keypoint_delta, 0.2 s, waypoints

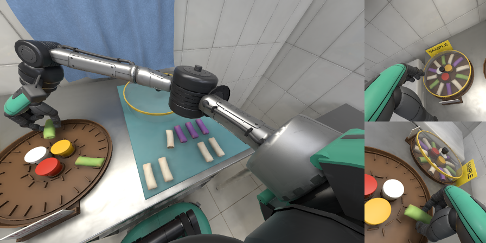R -373 339 221, -1 100 0, -90 -1 -44, 10, tips 16 29 124, 16 63 126, 6 45 63, -10 42 56, -22 42 51. L -535 88 -80, 0 100 0, 71 0 -71, 96, tips 15 12 123, 21 -106 124, 4 -106 125, -13 -107 122, -28 -104 102. Base. Head -26 38. Camera 387, 8 77 63, 99 -11 0

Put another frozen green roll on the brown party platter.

R499513499493500496511501505t501514496i502487496m500500500r500500501l500500500 L500500500 B500500500
